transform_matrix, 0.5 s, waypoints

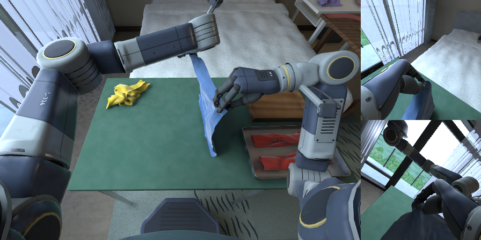R 338 -108 1120, 0 56 -83, 0 83 56, 0, tips 14 38 125, 25 48 125, 6 52 127, -10 43 56, -22 42 51. L 633 -43 1091, 49 -35 -80, -57 -82 0, 0, tips 17 -38 125, 17 -51 126, 6 -45 62, -10 -43 56, -22 -42 51. Base. Head 0 57. Camera 72 -2 1452, 56 0 -83, 0 -100 0
right matrix: -1.000 -0.003 -0.001 0.338 -0.003 0.832 0.555 -0.108 -0.001 0.555 -0.832 1.120; gripper: 0.000; thumb: 0.014 0.038 0.125; index: 0.025 0.048 0.125; middle: 0.006 0.052 0.127; ring: -0.010 0.043 0.056; little: -0.022 0.042 0.051
left matrix: 0.656 -0.573 0.491 0.633 -0.456 -0.820 -0.346 -0.043 0.601 0.003 -0.799 1.091; gripper: 0.000; thumb: 0.017 -0.038 0.125; index: 0.017 -0.051 0.126; middle: 0.006 -0.045 0.062; ring: -0.010 -0.043 0.056; little: -0.022 -0.042 0.051
base: 0.000 0.000 0.000
head: -0.001 0.999

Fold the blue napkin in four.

right matrix: -1.000 -0.001 0.002 0.328 0.000 0.857 0.516 -0.063 -0.002 0.516 -0.857 1.087; thumb: 0.019 0.068 0.112; index: 0.019 0.035 0.119; middle: 0.005 0.037 0.118; ring: -0.011 0.042 0.056; little: -0.021 0.041 0.051
left matrix: 0.670 -0.573 0.473 0.623 -0.467 -0.820 -0.331 0.002 0.578 0.001 -0.816 1.057; thumb: 0.018 -0.064 0.114; index: 0.021 -0.027 0.114; middle: 0.006 -0.045 0.063
